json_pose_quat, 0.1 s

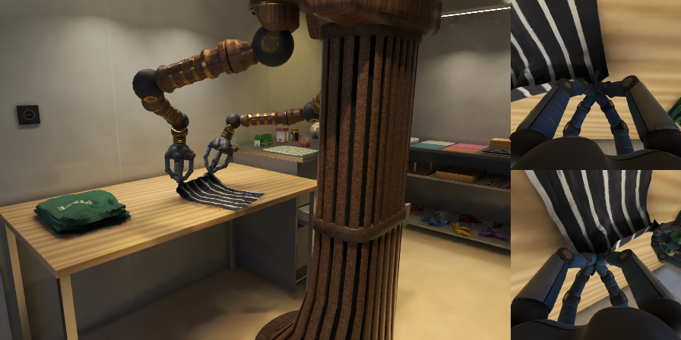R 768 -49 903, 10 47 -87, 69 60 41, 1, tips 0 -11 175, 10 2 174, -1 10 174, -10 -3 173. L 752 161 891, 10 0 -99, -70 71 -8, 5, tips 0 14 174, 9 -1 172, -1 -11 172, -4 2 168. Base. Camera -679 1101 1319, 68 -70 -22, -71 -70 0
{"right": {"position": [0.768, -0.049, 0.903], "rotation": [0.044, -0.371, -0.894, -0.246], "gripper": 0.001, "thumb": [0.000, -0.011, 0.175], "index": [0.010, 0.002, 0.174], "middle": [-0.001, 0.010, 0.174], "ring": [-0.010, -0.003, 0.173]}, "left": {"position": [0.752, 0.161, 0.891], "rotation": [0.048, -0.380, 0.923, -0.021], "gripper": 0.005, "thumb": [0.000, 0.014, 0.174], "index": [0.009, -0.001, 0.172], "middle": [-0.001, -0.011, 0.172], "ring": [-0.004, 0.002, 0.168]}, "base": [0.000, 0.000, 0.000]}

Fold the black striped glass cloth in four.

{"right": {"position": [0.769, -0.049, 0.903], "rotation": [0.044, -0.372, -0.894, -0.246], "gripper": 0.000, "thumb": [0.000, 0.011, 0.158], "index": [-0.021, 0.000, 0.148], "middle": [0.000, -0.024, 0.146], "ring": [0.022, 0.000, 0.147]}, "left": {"position": [0.755, 0.161, 0.893], "rotation": [0.049, -0.380, 0.923, -0.022], "gripper": 0.000, "thumb": [0.000, -0.007, 0.159], "index": [-0.019, 0.000, 0.149], "middle": [0.000, 0.018, 0.150], "ring": [0.017, 0.000, 0.151]}}
